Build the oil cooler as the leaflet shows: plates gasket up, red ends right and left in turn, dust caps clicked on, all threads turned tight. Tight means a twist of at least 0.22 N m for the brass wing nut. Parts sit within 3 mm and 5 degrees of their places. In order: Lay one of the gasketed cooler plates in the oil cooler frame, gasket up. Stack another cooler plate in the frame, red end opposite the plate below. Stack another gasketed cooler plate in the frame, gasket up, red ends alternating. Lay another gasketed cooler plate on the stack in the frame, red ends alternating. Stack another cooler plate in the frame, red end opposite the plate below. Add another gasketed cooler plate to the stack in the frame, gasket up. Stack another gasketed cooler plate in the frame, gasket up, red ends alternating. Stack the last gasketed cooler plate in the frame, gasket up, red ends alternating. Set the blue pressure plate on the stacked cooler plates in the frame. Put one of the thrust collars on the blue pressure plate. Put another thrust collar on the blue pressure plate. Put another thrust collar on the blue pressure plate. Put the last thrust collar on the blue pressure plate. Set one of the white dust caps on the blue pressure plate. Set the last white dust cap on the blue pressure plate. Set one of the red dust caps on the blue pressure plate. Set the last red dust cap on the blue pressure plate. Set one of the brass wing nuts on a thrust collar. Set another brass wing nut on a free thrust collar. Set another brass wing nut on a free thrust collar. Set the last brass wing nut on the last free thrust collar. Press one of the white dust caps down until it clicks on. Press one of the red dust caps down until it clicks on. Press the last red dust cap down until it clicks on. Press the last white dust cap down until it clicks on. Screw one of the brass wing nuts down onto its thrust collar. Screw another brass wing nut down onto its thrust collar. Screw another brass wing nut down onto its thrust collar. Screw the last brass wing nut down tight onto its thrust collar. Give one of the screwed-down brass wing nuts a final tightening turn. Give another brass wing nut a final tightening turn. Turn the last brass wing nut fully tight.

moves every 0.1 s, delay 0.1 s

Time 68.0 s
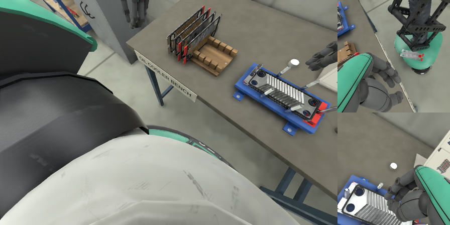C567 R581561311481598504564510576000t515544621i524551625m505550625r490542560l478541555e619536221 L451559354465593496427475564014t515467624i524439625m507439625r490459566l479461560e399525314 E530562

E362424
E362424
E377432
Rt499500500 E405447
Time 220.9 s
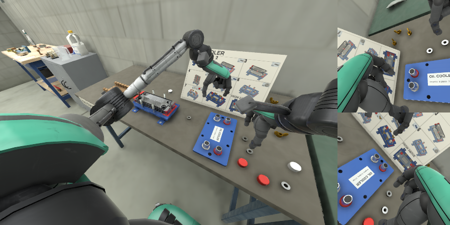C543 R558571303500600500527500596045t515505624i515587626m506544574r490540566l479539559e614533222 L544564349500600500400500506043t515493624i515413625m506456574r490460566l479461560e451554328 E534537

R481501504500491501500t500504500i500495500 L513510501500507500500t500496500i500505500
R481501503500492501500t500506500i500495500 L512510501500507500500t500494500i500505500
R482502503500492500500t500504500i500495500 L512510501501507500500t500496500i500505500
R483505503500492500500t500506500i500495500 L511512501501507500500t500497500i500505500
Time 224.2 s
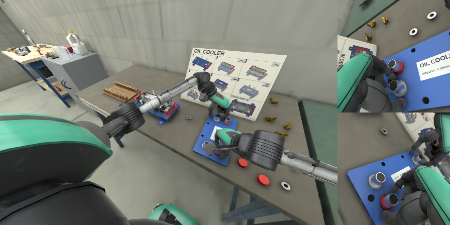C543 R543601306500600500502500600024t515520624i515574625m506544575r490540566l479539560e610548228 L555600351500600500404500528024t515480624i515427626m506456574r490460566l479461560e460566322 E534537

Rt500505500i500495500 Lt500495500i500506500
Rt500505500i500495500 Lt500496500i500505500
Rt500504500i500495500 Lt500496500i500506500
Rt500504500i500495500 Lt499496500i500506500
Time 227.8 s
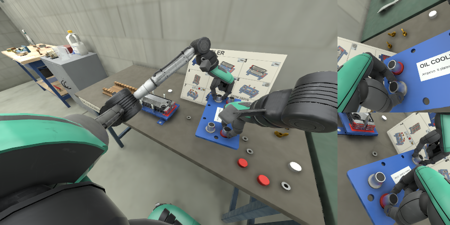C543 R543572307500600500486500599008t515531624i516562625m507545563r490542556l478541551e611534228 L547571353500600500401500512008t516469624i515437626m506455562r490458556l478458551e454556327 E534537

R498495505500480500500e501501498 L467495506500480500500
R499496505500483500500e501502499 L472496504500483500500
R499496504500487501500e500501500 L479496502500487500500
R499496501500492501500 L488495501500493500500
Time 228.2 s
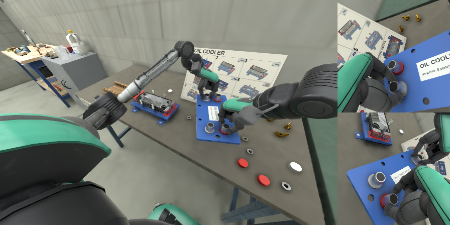C543 R543572310500600499462500593008t515531624i516562625m507545563r490542556l478541551e612535227 L536571356500600501401500487008t516469624i515437625m506455562r490458556l478458551e442557325 E534537

R500496499
hold
hold
hold
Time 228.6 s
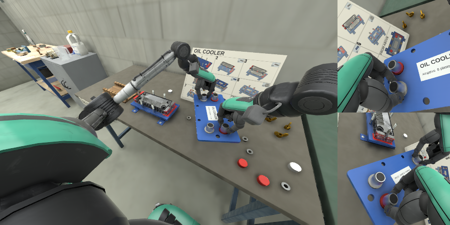C543 R543572310499600499460500592008t515531624i516562625m507545563r490542556l478541551e612535227 L535571356500600500401500485008t516469624i515437625m506455562r490458556l478458551e441557325 E534537

B505507507
B512518518
R497496501 B521530531
B526540541
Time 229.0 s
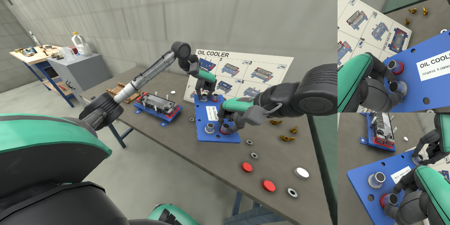C542 R543572311499600500460499592008t515531624i516562625m507545563r490542556l478541551e611536229 L535570357499600501401500486008t516469624i515437626m506455562r490458556l478458551e440557327 E534537

B530546546
B530546547
B528542543
B522534535
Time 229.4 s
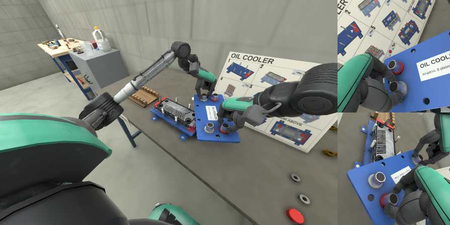C543 R543572310499600499460501592008t515531624i516563625m507545563r490542556l478541551e612535226 L535571356500600500401500485008t516469624i515437625m506455562r490458556l478458551e441557324 E534537

Lt503464482r500499500 B515523524
B507510511
hold
hold
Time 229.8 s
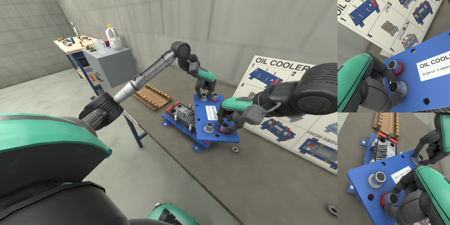C543 R543572310499600499460501592008t515531624i516563625m507545563r490542556l478541551e612535227 L535571356500600500401500486008t516469624i515437626m506455562r490457556l478458551e441557324 E534537

hold
hold
hold
hold
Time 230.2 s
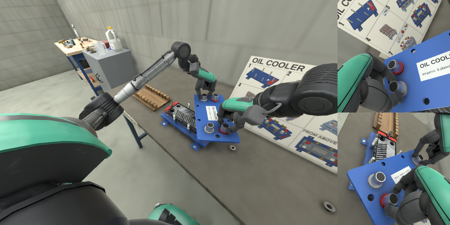C543 R543572310499600499460500592008t515531624i516563625m507545563r490542556l478541551e612535227 L535571356500600500401500486008t516469624i515437626m506455562r490457556l478458551e441557325 E534537

hold
hold
hold
hold
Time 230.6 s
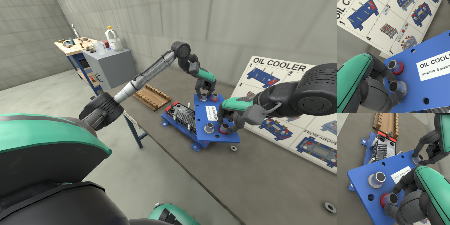C543 R543572310499600499460500592008t515531624i516563625m507545563r490542556l478541551e612535228 L535571356500600500401500486008t516469624i515437626m506455562r490457556l478458551e441557325 E534537

E494500
E473500
E441499
E406498
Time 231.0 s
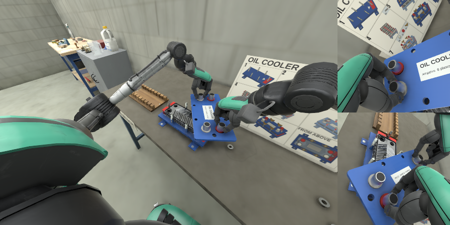C543 R536572314499600499452500588008t515531624i516563625m507545563r490542556l478541551e611535237 L524571359500600500403500477008t516469624i515437626m506455562r490457556l478458551e432557319 E529537

E380497
E368497
E373497
R500495498 E395498
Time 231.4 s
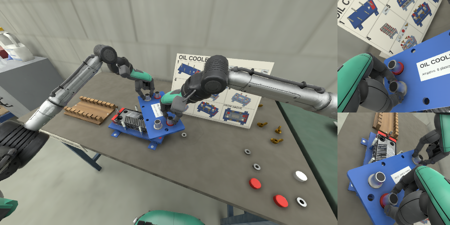C543 R489572320500600499415500553008t515531624i516563625m507545563r490542556l478541551e593535290 L457571353500600500427500432008t516469624i515437626m506455562r490457556l478458551e397557274 E499536

E429499
hold
hold
hold
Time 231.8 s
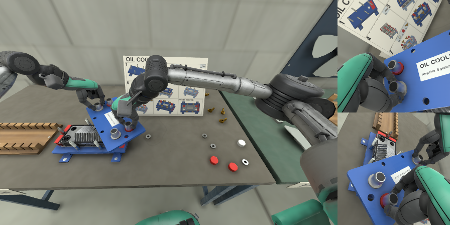C543 R468572314500600499405500531008t515531624i516563625m507545563r490542556l478541551e575535311 L428571339500600500445500416008t516469624i515437626m506455562r490457556l478458551e389557248 E485536

hold
hold
hold
R497497501500491500500 L491496489500491500500
R493498505500483500500 L481498480500483500500
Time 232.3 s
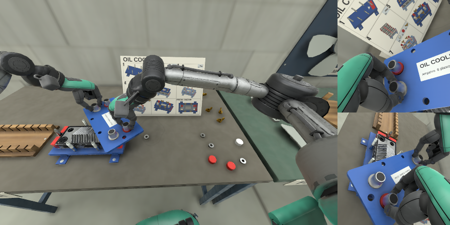C543 R467572315500600499403500526008t515531624i516562625m507545563r490542556l478541551e574536311 L426571338500600500449500414008t515469624i515437626m506455562r490457556l478458551e388557245 E485536

R490498507500479500500 L475499475500479500500
R489498506501478500500 L476498475500478500500
R488498507501478500500 L478498475500478500500
R488498508500479500500 L481497475500479500500
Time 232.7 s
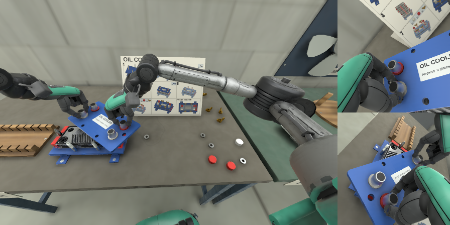C543 R462573319500600499400500495008t515531624i516563625m507545563r490542556l478541551e568538312 L416572328500600500478500402008t515469624i515437626m506455562r490457556l478458551e382555231 E485536

R486497508500479500500 L482497475500479500500
R485497508500478500500 L483497474499479500500
R483496508501478500500t506536483i507464481r500501500 L483496474499478500500
R483495508501479500500 L485495475500479500500
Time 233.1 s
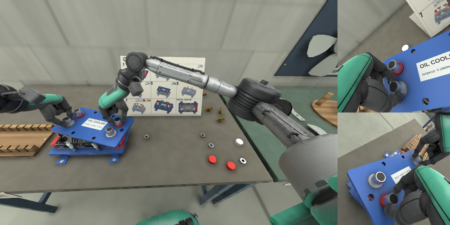C543 R455574323501600499407500464008t515531624i516563625m507545563r490542556l478541551e556540313 L409573318500600500509500400008t515469624i515437626m506455562r490457556l478458551e378550219 E485536

R485495506500482500500 L488495479500482501500
R488495505500486500500 L492495484499486500500
R494495502501492500500e486496498 L496495490499492500500
Re497496500
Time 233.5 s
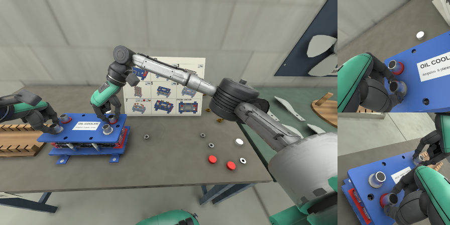C543 R450574325501600499416500446008t516531624i516562625m507545563r490543556l478541551e545540313 L405573312500600500530500404008t516469624i515437626m506455562r490457556l478458551e376545213 E485536

hold
hold
R502495499
R501497499 L499497498
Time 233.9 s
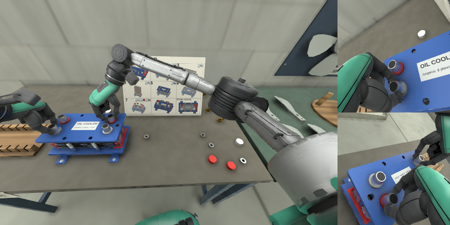C543 R449574325501600499416500446008t516531624i516563625m507545563r490543556l478541551e544539313 L405573311500600500530500405008t516469624i515437626m506455562r490457556l478458551e376545213 E485536

R499499499501500501500 L498498497501499501500
R499500499501499501500 L498499496
R499501499 L499500497501499501500
R500501499501500500500 L499500497
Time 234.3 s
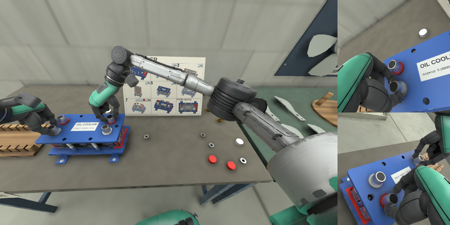C543 R448575326500600500417500445008t516531624i516563625m507545563r490543556l478541551e544540313 L404574311499600501531501405008t516469624i515437626m506455562r490457556l478458551e376544211 E485536

R501501499 L500500498
R502501498 L500501498
R502501498 L501502498
R502501499 L500501498
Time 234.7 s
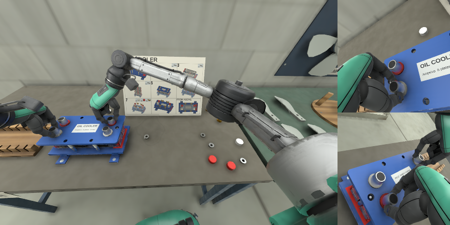C543 R448578325500600500417500445008t516531624i516563625m507545563r490543556l478541551e544541312 L404576311499600501531501405008t516469624i515437626m506455562r490457556l478458551e376543211 E485536

R502501499 L500501498
R502502499 L500501498
R502502499 L501501497t502464483i508539479
R502501499e502499500 L501501498
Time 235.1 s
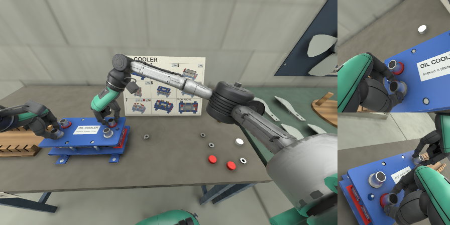C543 R448580326500600500417500445008t516531624i516563625m507545563r490543556l478541551e544542312 L404579311499600501531501405008t516469624i515437626m506455562r490457556l478458551e376543210 E485536

R502501498e502499500 L501501498
R502501499e503500499 L501501498
R502501499e501502499 L501501498
R502501499e501501500 L501501498
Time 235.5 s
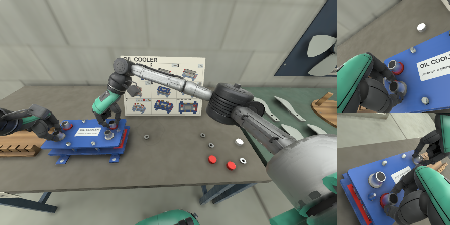C543 R448583326500600500417500445008t516531624i516563625m507545563r490543556l478541551e544543312 L403582311499600501531501405008t516469624i515437626m506455562r490457556l478458551e376544209 E485536

R502502499e501501500 L501502498
R502502499e501501500 L500502498
R502502499e501501500 L500503498
R501495499500500500500 L501495499500500500500
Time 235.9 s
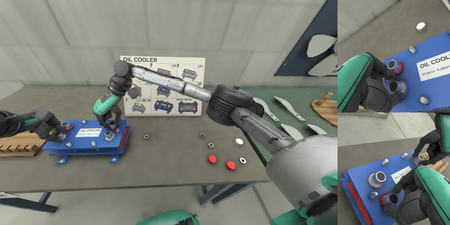C543 R448584326499600501417500445008t516531624i516563625m507545563r490543556l478541551e543544312 L403583311499600502531502405008t516469624i515437626m506455562r490457556l478458551e376544210 E485536

L501495499
hold
hold
hold
